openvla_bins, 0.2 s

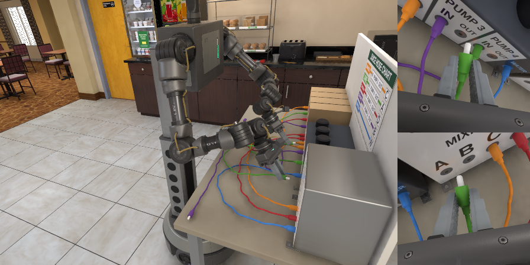R 317 165 902, 50 86 5, -64 41 -65, 17. L 422 45 1106, 57 82 -3, -20 10 -98, 17. Base. Camera 715, -7 -88 -47

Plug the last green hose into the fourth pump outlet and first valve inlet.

133 141 138 131 104 132 1 118 158 109 131 139 149 0 128 128 128
